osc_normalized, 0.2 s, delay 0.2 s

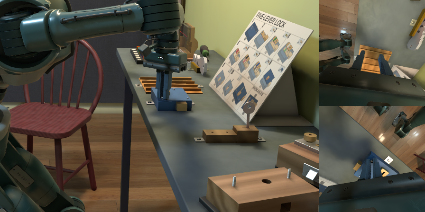R 410 -35 44, 0 0 -100, -78 62 0, 8. L 443 327 148, 0 1 -100, 100 0 0, 41. Base. Camera 153 -1429 438, 17 94 -29, 99 -16 5

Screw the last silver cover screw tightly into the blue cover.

[0.000, 0.000, 0.000, 0.001, 0.000, -0.655, 1.00, 0.000, 0.000, 0.000, 0.000, 0.000, 0.000, 0.26, 0.000, 0.000, 0.000]
